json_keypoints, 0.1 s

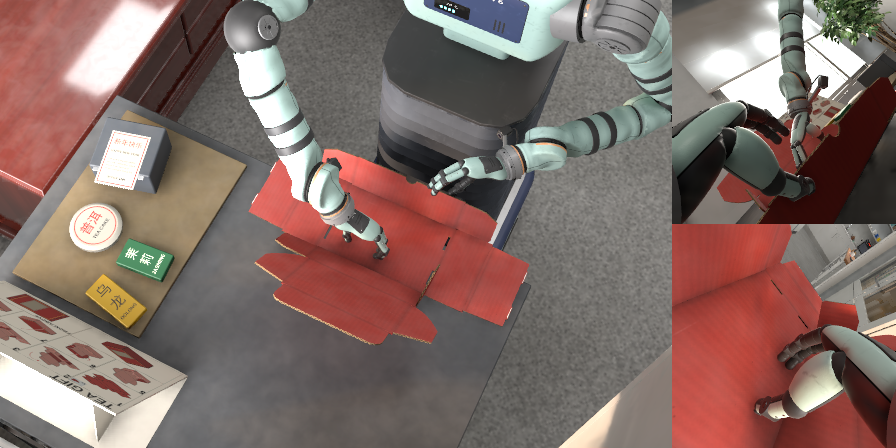R 471 -23 816, 7 0 -100, -2 100 -1, 48, tips 13 9 105, 18 70 106, 4 70 105. L 331 73 886, 57 -50 -65, -49 43 -76, 54, tips 13 -6 105, 18 -72 105, 3 -72 105. Base. Camera 1112 246 2420, -37 -19 -91, -45 89 0
{"right": {"points": [462.7, -22.3, 935.6, 471.8, -56.9, 816.0, 470.2, 11.4, 815.7], "thumb": [12.8, 9.1, 104.9], "index": [18.2, 70.1, 105.8], "middle": [3.9, 69.8, 105.2]}, "left": {"points": [262.1, 132.3, 963.8, 312.8, 88.3, 857.7, 348.9, 56.9, 913.6], "thumb": [12.5, -6.0, 104.5], "index": [18.0, -72.2, 105.3], "middle": [3.3, -72.0, 105.2]}, "base": [0.0, 0.0, 0.000]}

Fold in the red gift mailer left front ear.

{"right": {"points": [461.6, -21.8, 929.3, 470.8, -57.1, 810.3, 469.0, 9.3, 808.9], "thumb": [12.9, 9.2, 105.0], "index": [18.2, 66.1, 105.8], "middle": [4.0, 69.8, 105.2]}, "left": {"points": [257.3, 148.5, 957.8, 308.3, 103.7, 852.1, 344.4, 72.6, 908.6], "thumb": [12.6, -5.9, 104.8], "index": [18.0, -72.4, 105.3], "middle": [3.3, -72.2, 105.3]}, "base": [-0.1, 0.0, 0.000]}
